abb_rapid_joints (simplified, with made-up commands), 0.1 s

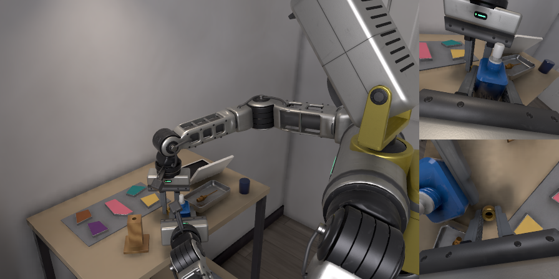R joints 85 14 -94 69 -92 84 -60, 522 -54 17, 0 0 -100, 90 43 0, 23. L joints 16 23 -38 107 61 -28 148, 470 -26 42, 54 -83 -17, -84 -54 0, 40. Torso joints 313. Base. Camera 76 648 627, 38 -82 -43, -91 -42 0
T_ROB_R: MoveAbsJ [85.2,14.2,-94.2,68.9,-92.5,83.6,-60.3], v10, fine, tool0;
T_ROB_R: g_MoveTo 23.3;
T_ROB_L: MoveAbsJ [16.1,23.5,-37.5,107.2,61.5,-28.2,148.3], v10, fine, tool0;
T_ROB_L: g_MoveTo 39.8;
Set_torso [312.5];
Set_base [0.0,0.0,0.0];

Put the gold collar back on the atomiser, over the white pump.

T_ROB_R: MoveAbsJ [88.2,14.7,-92.8,70.3,-90.7,86.6,-67.0], v200, fine, tool0;
T_ROB_R: g_MoveTo 0.0;
T_ROB_L: MoveAbsJ [16.1,23.5,-37.5,107.2,61.4,-28.3,148.4], v10, fine, tool0;
T_ROB_L: g_MoveTo 30.0;
